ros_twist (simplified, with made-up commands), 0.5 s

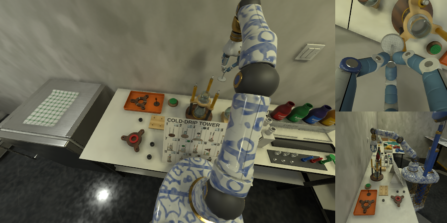R 618 -60 386, 2 -6 -100, 13 99 -6, 7, tips 0 -11 146, 10 5 146, -11 6 146. Base. Head 8 53. Camera 13 161 775, 59 8 -80, 14 -99 0

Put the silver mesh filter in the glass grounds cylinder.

twist: {linear: {x: -0.052, y: 0.100, z: 0.018}, angular: {x: 0.00, y: 0.00, z: -0.17}}
gripper: {position: 0.012}
thumb: {thumb_x: 0.000, thumb_y: 0.000, thumb_z: 0.000}
index: {index_x: 0.000, index_y: 0.000, index_z: 0.000}
middle: {middle_x: 0.000, middle_y: 0.000, middle_z: 0.000}
cmd_vel: {linear: {x: 0.000, y: 0.000}, angular: {z: 0.000}}
head: {pan: 0.00, tilt: 0.00}
